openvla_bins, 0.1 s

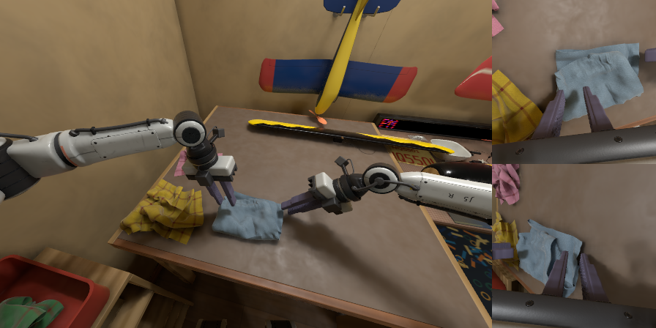R 137 143 533, -63 44 64, 74 58 34, 22. L -62 114 512, 22 73 65, 95 1 -33, 34. Base. Head 0 45. Camera 1300, 0 -71 -71

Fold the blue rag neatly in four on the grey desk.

131 133 122 130 121 135 62 137 136 120 130 119 132 80 128 128 128 128 128
